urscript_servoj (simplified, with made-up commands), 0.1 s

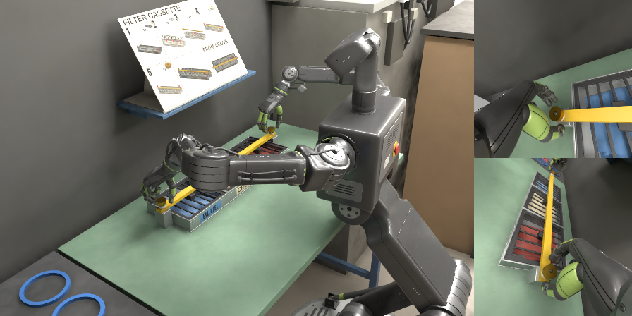R joints 83 70 -82 93 115 -64 -48, 477 -317 98, 0 1 -100, 44 90 1, 46, tips 15 17 124, 24 77 126, 6 78 125, -10 40 66, -22 39 60. L joints 113 54 -122 104 63 -63 79, 548 301 100, 0 1 -100, -94 -33 0, 46, tips 15 -16 124, 24 -77 125, 6 -77 125, -10 -40 66, -21 -40 59. Torso joints 363. Base. Camera -327 1231 915, 47 -74 -48, -86 -51 -5
right: servoj([1.4488, 1.2291, -1.4390, 1.6222, 1.9985, -1.1188, -0.8326])
right: rq_move(133)
right: set_thumb([0.015, 0.017, 0.124])
right: set_index([0.024, 0.077, 0.126])
right: set_middle([0.006, 0.078, 0.125])
right: set_ring([-0.010, 0.040, 0.066])
right: set_little([-0.022, 0.039, 0.060])
left: servoj([1.9802, 0.9378, -2.1334, 1.8124, 1.0946, -1.0921, 1.3711])
left: rq_move(132)
left: set_thumb([0.015, -0.016, 0.124])
left: set_index([0.024, -0.077, 0.125])
left: set_middle([0.006, -0.077, 0.125])
left: set_ring([-0.010, -0.040, 0.066])
left: set_little([-0.021, -0.040, 0.059])
set_torso([0.363])
set_base([0.000, 0.000, 0.0000])

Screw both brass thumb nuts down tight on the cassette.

right: servoj([1.4380, 1.1880, -1.4173, 1.5529, 2.0505, -1.2106, -0.9928])
right: set_thumb([0.015, 0.016, 0.124])
right: set_little([-0.021, 0.039, 0.059])
left: servoj([1.9668, 0.8963, -2.1218, 1.8035, 1.0860, -1.1905, 1.5206])
left: set_index([0.024, -0.078, 0.125])
left: set_little([-0.021, -0.040, 0.060])
set_base([0.000, 0.000, -0.0002])
